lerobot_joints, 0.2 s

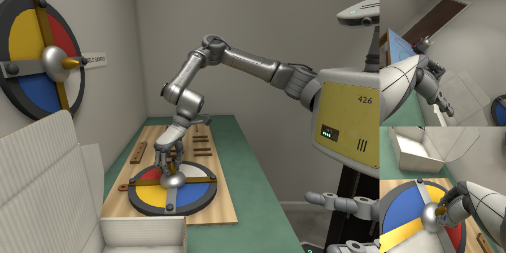R joints 106 63 -112 101 -98 34 -134, 640 -171 79, -1 -1 -100, 93 36 -1, 22, tips 15 30 135, 26 68 136, 7 68 135, -11 44 63. L joints 5 29 26 144 -152 59 -81, 538 296 250, 81 -59 2, -58 -81 -9, 104, tips 9 10 133, 25 -112 135, 6 -113 135, -11 -113 131. Torso joints 652. Base. Camera 747 447 452, -26 -90 -34, -96 29 -4
{"right_j1.pos": 105.8, "right_j2.pos": 63.5, "right_j3.pos": -112.1, "right_j4.pos": 101.0, "right_j5.pos": -98.2, "right_j6.pos": 34.5, "right_j7.pos": -133.8, "right_grip.pos": 21, "right_thumb_x.pos": 15.1, "right_thumb_y.pos": 30.0, "right_thumb_z.pos": 134.7, "right_index_x.pos": 25.5, "right_index_y.pos": 68.4, "right_index_z.pos": 135.7, "right_middle_x.pos": 6.6, "right_middle_y.pos": 68.0, "right_middle_z.pos": 135.2, "right_ring_x.pos": -10.5, "right_ring_y.pos": 44.1, "right_ring_z.pos": 63.5, "left_j1.pos": 4.8, "left_j2.pos": 28.7, "left_j3.pos": 26.0, "left_j4.pos": 144.2, "left_j5.pos": -151.7, "left_j6.pos": 59.0, "left_j7.pos": -80.9, "left_grip.pos": 100, "left_thumb_x.pos": 8.8, "left_thumb_y.pos": 9.9, "left_thumb_z.pos": 133.1, "left_index_x.pos": 24.9, "left_index_y.pos": -112.5, "left_index_z.pos": 134.8, "left_middle_x.pos": 6.5, "left_middle_y.pos": -112.5, "left_middle_z.pos": 135.3, "left_ring_x.pos": -11.4, "left_ring_y.pos": -113.2, "left_ring_z.pos": 131.3, "t1.pos": 651.7, "forward.pos": 0.0, "left.pos": 0.0, "turn_left.pos": 0.0}

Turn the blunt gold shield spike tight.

{"right_j1.pos": 108.0, "right_j2.pos": 58.6, "right_j3.pos": -110.5, "right_j4.pos": 103.8, "right_j5.pos": -110.3, "right_j6.pos": 50.8, "right_j7.pos": -99.7, "right_grip.pos": 7, "right_thumb_x.pos": 15.8, "right_thumb_y.pos": 40.0, "right_thumb_z.pos": 132.3, "right_index_x.pos": 25.2, "right_index_y.pos": 63.9, "right_index_z.pos": 134.7, "right_middle_x.pos": 6.6, "right_middle_y.pos": 66.1, "right_middle_z.pos": 134.3, "right_ring_x.pos": -10.5, "right_ring_y.pos": 44.5, "right_ring_z.pos": 62.6, "left_j1.pos": 4.8, "left_j2.pos": 28.8, "left_j3.pos": 26.0, "left_j4.pos": 144.1, "left_j5.pos": -151.6, "left_j6.pos": 58.9, "left_j7.pos": -80.9, "left_grip.pos": 100, "left_thumb_x.pos": 8.8, "left_thumb_y.pos": 9.9, "left_thumb_z.pos": 133.1, "left_index_x.pos": 24.9, "left_index_y.pos": -112.5, "left_index_z.pos": 134.8, "left_middle_x.pos": 6.5, "left_middle_y.pos": -112.5, "left_middle_z.pos": 135.3, "left_ring_x.pos": -11.4, "left_ring_y.pos": -113.2, "left_ring_z.pos": 131.3, "t1.pos": 651.5, "forward.pos": 0.0, "left.pos": 0.0, "turn_left.pos": 0.0}
